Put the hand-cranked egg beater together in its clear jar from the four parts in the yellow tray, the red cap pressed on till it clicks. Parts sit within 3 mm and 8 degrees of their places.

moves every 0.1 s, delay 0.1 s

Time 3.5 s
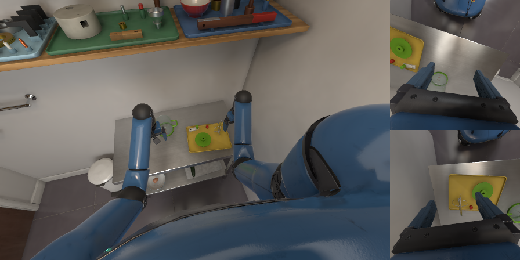C557 R556686377500600500407500464094e550647300 L450676348500600500407500464094e448642272

hold
B502500505
B508499517
B516498532
B522497545
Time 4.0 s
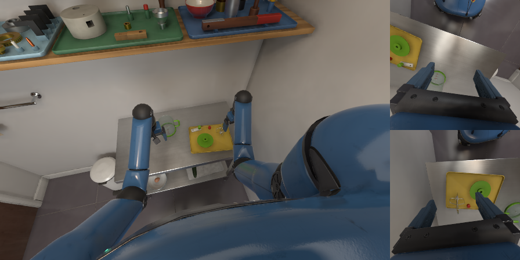C557 R556685378500600500407500464094e551647300 L449676348500600500407500464094e448642273

B526497554
B528498558
B526498555
B522498548
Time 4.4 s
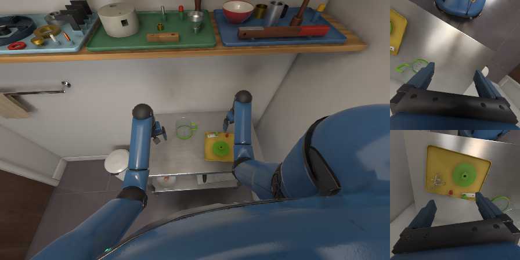C557 R556686377500600500407500464094e552647296 L450677347500600500407500464094e449642270

B517498536
B509499521
hold
hold
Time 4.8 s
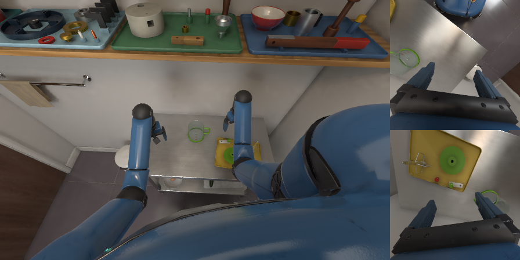C557 R556686377500600500407500464094e551647299 L450677347500600500407500464094e449642271

R502499498
hold
hold
hold
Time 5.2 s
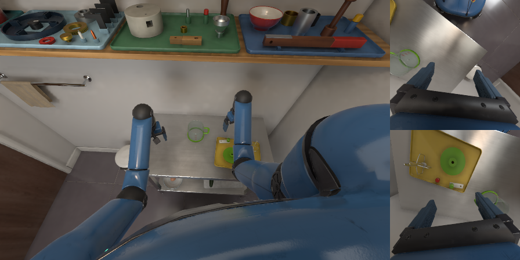C557 R556686378500600500407500464094e550647301 L450676348500600500407500464094e448642272

hold
hold
hold
R506501497501504500460
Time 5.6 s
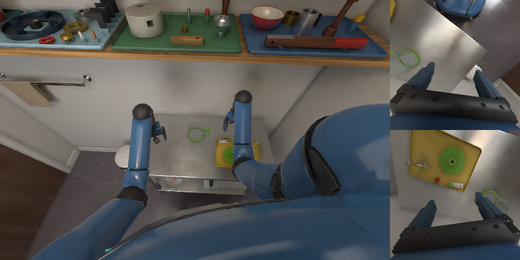C557 R556686377500600500407500464094e551647300 L450677348500600500407500464094e448642271

R511503496502508501460
R516504495502512501460
R521505494502515500460
R523505493503516500463
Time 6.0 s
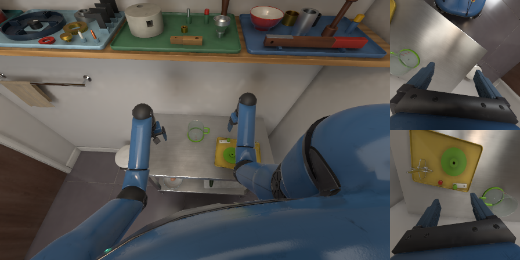C557 R562687376499600502402500478064e552648298 L450676348500600500407500464094e448642272

R523505492504516500500
R523505492504516500500
R523505492503517500500
R523505492503517500500
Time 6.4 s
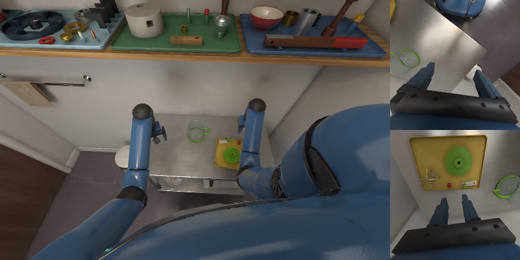C557 R572689373500600508400500503034e554650293 L450676348500600500407500464094e448642272

R523506492503516499500
R523506493503516499500
R524505493503516499500
R524505492503516498500
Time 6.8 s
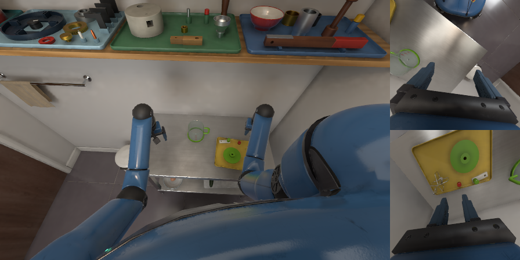C557 R583692369503599512404500529034e556651288 L450676348500600500407500464094e448642271

R523505492503516498500
R523505492503516499500
R522505493503515498500
R518504494502512498500
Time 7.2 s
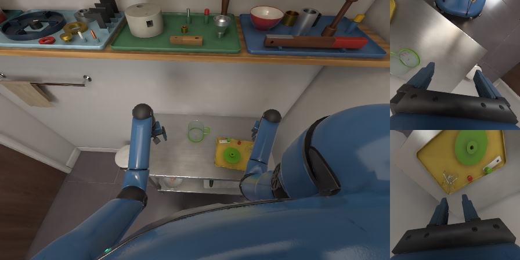C557 R593695366509598515414500551034e557651285 L450676348500600500407500464094e448642272

R512502496501509499500
R506501498
hold
hold
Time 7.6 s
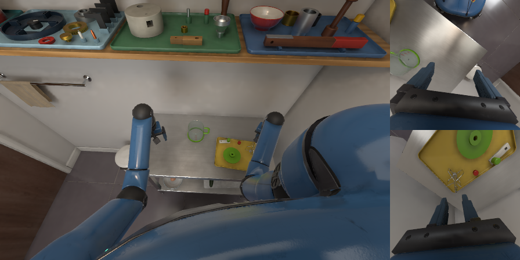C557 R598696364512598516420500560034e557652284 L450676348500600500407500464094e448642272

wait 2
R498512501
R497526502
R497537501
R498541501
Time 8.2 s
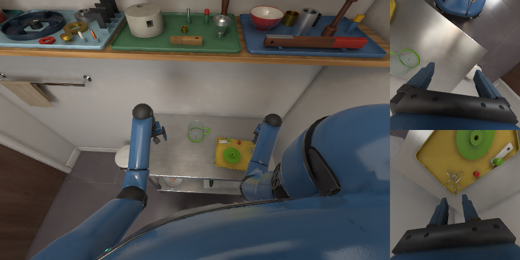C557 R597701365512598515420500560034e557652284 L450676348500600500407500464094e448642272

R499534500
R500522500
R500510499
R500502499
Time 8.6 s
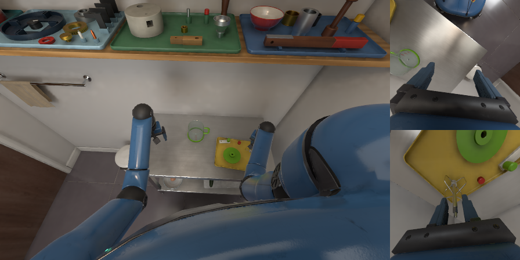C557 R597716365512598515420500560034e556652284 L450676348500600500407500464094e448642271

hold
hold
R499500500500500500465
hold
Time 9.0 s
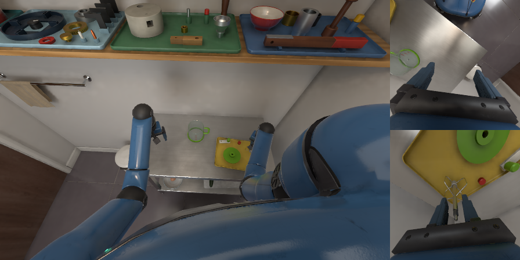C557 R597717365512598516420500560034e556652284 L450676348500600500407500464094e448642272

R500500500
hold
hold
hold
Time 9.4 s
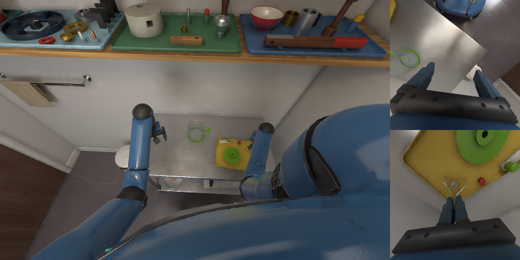C557 R596717365512598516420500560009e556652283 L450676348500600500407500464094e448642272

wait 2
R500487500
R499474500
R491465503500497500500
R481461507500492500500
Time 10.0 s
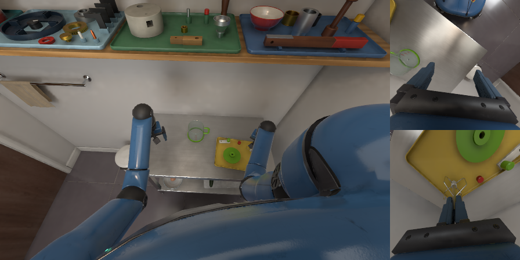C557 R596711365512598516420500560009e556652283 L450676348500600500407500464094e448642271

R469467511500488500500
R460476515500484500500
R456482516500482500500
R456483517500482501500
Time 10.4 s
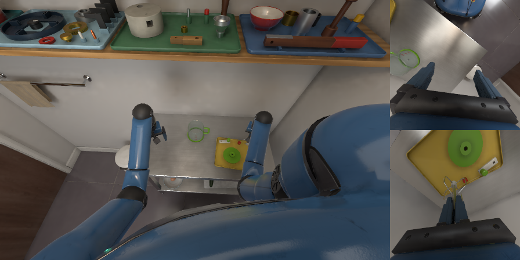C557 R584697370510598518411501545009e554652284 L450676348500600500407500464094e448642272

R457484516500483501500
R456484516500483500500
R456484516500482500500
R456484516500482501500
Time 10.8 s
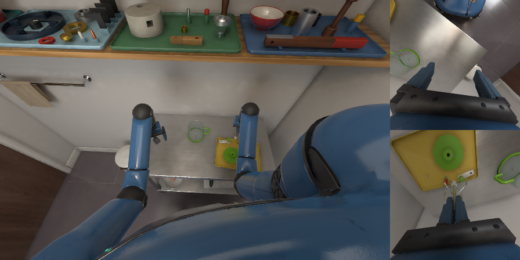C557 R564690377505598519402501520009e551651288 L450676348500600500407500464094e448642272

R455485516500483501500
R453487517500483500500
R452490517500483500500
R452493517500484501500
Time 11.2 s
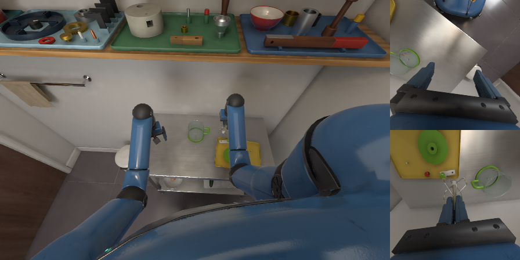C557 R543684384499598520400501493009e547649296 L450676348500600500407500464094e448642272

R452496517500485501500
R451497517500486501500
R451498517501486500500
R454500516501486500500
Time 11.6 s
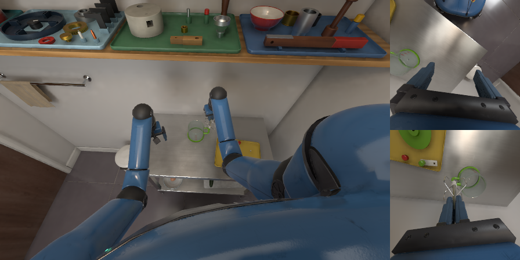C557 R521682392494598518405500469009e540644305 L450676348500600500407500464094e448642272

R463503513500489501500
R473505509500493501500
R485509505501496500500
R495512502
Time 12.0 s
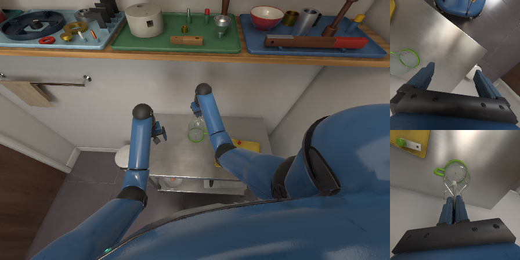C557 R505683398491598517411500454009e533639312 L450677348500600500407500464094e448642271

R500508500
R500502500500500501500
R500499500
hold
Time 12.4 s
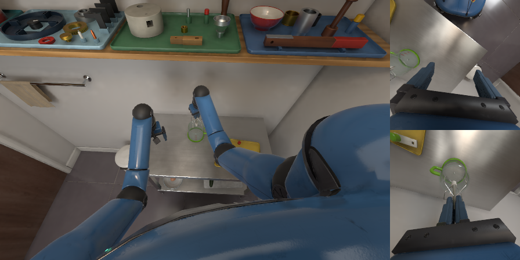C557 R503687398490598518412500452009e532639312 L450676348500600500407500464094e448642272

hold
hold
R499513499
R499527498
